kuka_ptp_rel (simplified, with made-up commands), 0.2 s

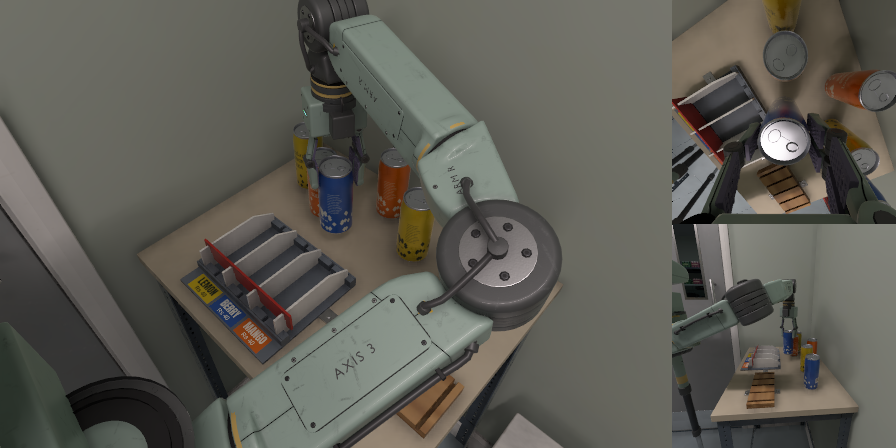R joints 20 111 -77 94 -68 100 12, 656 255 165, 0 1 -100, 92 -40 0, 57. Torso joints 576. Base. Camera 290 -186 645, 44 53 -72, 76 -65 -1

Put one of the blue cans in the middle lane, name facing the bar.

PTP_REL {A1 -0.68, A2 -1.55, A3 1.97, A4 1.89, A5 -0.86, A6 1.63, A7 -15.30}
GRIP(47.0)
